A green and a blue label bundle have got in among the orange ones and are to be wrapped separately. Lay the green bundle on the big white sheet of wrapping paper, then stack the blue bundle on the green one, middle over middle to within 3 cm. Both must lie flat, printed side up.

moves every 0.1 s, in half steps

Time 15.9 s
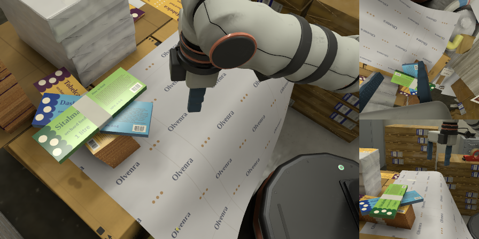C558 R511598321500600500510500400096e575563318

R501498498
R495496503500496503500
R485494508499492507500
R477492514498486511500
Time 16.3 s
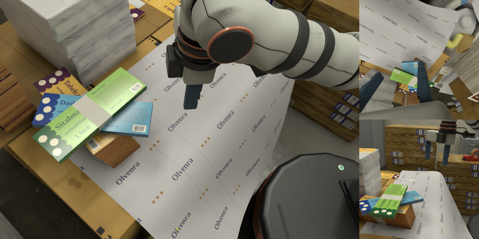C558 R508598322497600499514500401096e574563319

R470490519497480516500
R466488521497478519500
R465486522496476520500
R466488524494474522500
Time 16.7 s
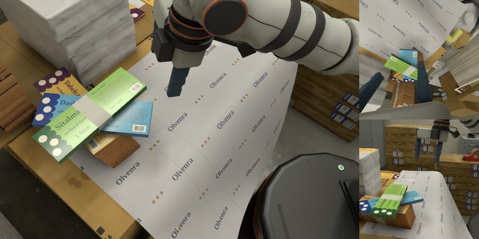C558 R500595327484599494532499405096e573563324

R468488522493474520500
R469488523493474520500
R469488523493476520500
R469488523491476519500
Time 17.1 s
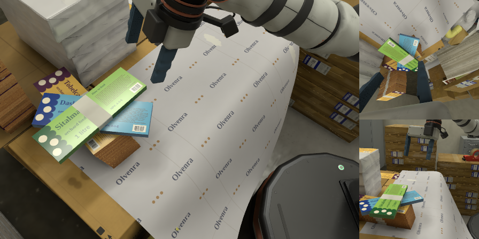C558 R493593333472595484551500414096e572564332

R466488524489474519500
R465488525487474518500
R465488528487474518500
R465488528487476515500
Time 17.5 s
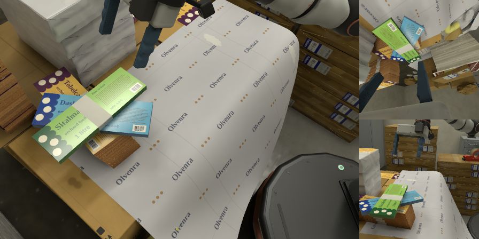C558 R486591338466589470566500425096e569561343

R464486527488478514500
R466488524490482512500
R473490519491486511500
R484492513493492508500
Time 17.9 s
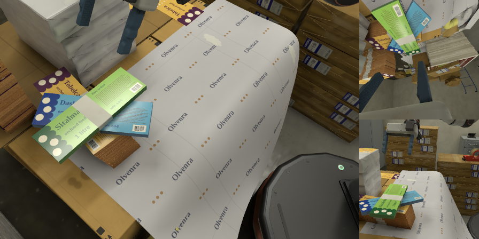C558 R478589344464582456577500436096e563553350

hold
R500498500
hold
hold
R501502498
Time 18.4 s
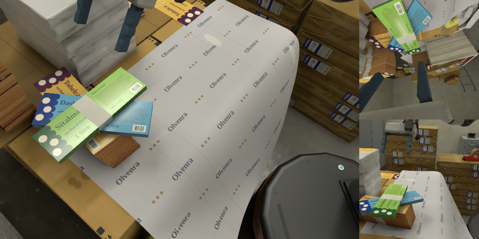C558 R477589344463582456577500436096e563552350

R501512498e500514500
R503526497e500528500
R503538497e500536500
R501546498e500538500
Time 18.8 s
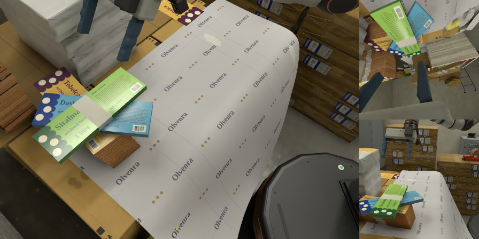C558 R477596344463582456577500436096e563557350

R501546498e500540500
R501540498e500540500
R501536498e499540502
R503536500e499540502
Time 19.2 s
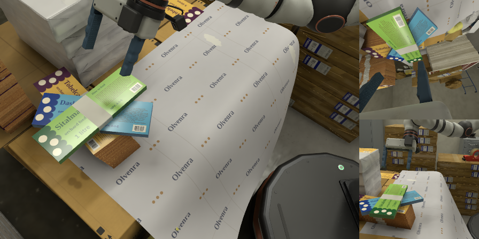C558 R477606344463582456577500436096e563566350

R503536500e499540502
R501540498e500540500
R501538498e500540500
R501536498e500540500
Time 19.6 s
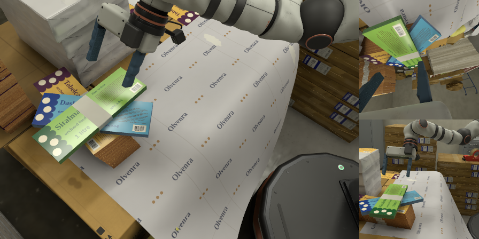C558 R477615344463582456577500436096e563575350

R501540498e500540500
R501540498e500540500
R501532498e499540502
R501520498e499534502
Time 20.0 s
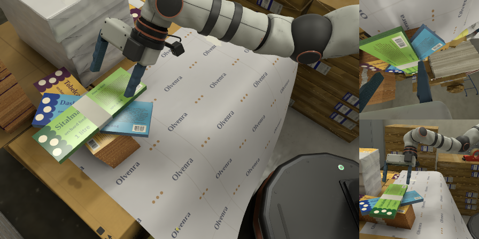C558 R477623344463582456577500436096e563584350

R503508500
hold
hold
R501500498
hold
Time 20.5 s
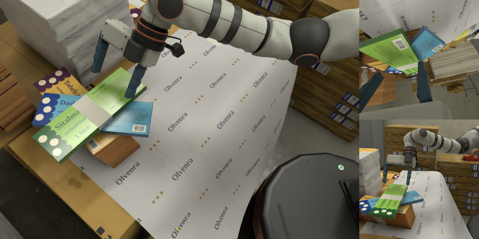C558 R477623344463582456577500436096e563586350

R500502497
R497514492
R492528485
R490532484
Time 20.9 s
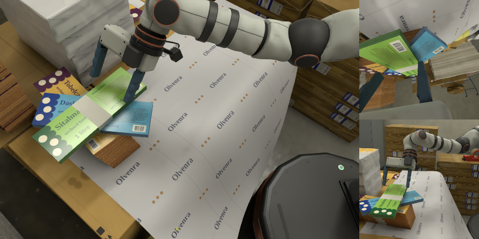C558 R476627342464582455577500437096e562586349

R491528487
R494522489
R497516492
R498508496
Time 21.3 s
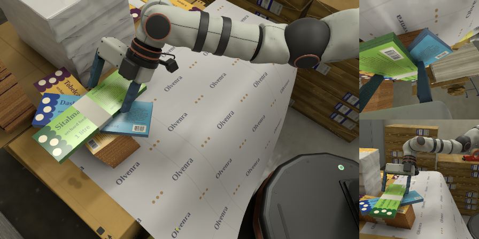C558 R474632340464582455577500437096e560583346

hold
hold
hold
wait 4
R503498497500500500481
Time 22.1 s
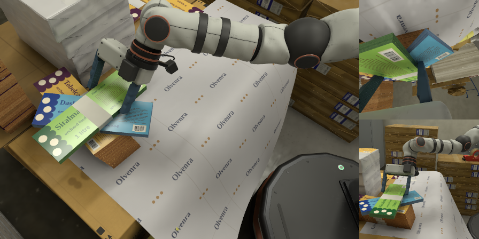C558 R474633340463582456577500436096e560583346

hold
hold
hold
hold
hold
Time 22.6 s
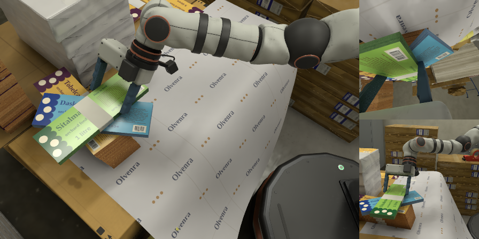C558 R474633340463582456577500436088e560583346

R501492498
R501484498
R503472500
R506462502
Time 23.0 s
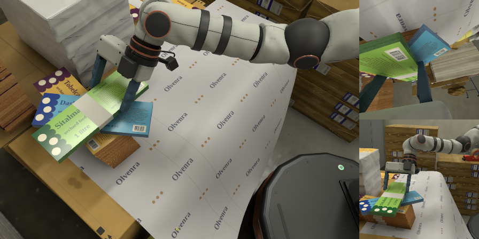C558 R474629340464582456577499436088e560584346

R513462509
R522470517
R522482514
hold
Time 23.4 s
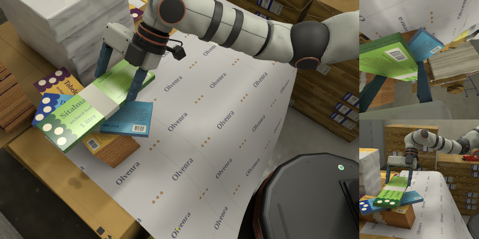C558 R478624343464582456577500436088e563588350

R503496500
hold
hold
R515496505500508503500
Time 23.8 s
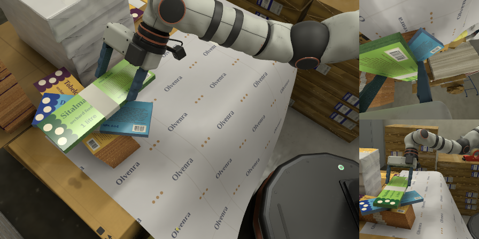C558 R478624343464582456577499436088e564588350

R526496509500518503500
R538498511500524503500
R541498511499526502500
R542498513499530502500
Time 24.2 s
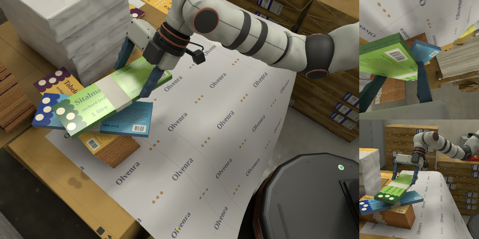C558 R486624346455582465562500421088e574598353

R542498513499532502500
R541498511499534502500
R538496514500534500500
R535496514500534500500
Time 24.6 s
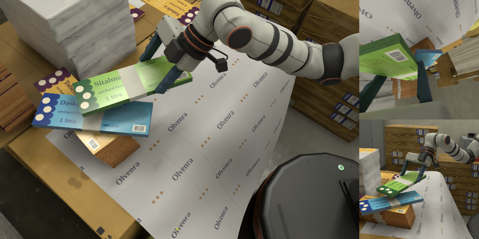C558 R495624350447582478538500408088e585606355

R535498514499534502500
R534502516499534502500
R532504518500534500500
R531508516500534500500
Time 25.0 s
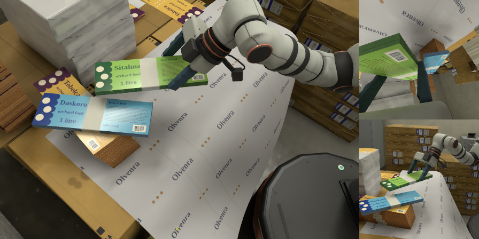C558 R502625353443582493511500401088e593610354

R530512518502534501500
R528518516502534501500
R525522517502534501500
R520530517502534501500
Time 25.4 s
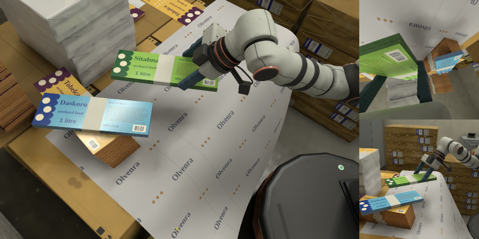C558 R508630358443582509484500401088e600613348

R515538516500534500500
R509546513500534500500
R504550511502534501500
R501554508502534501500
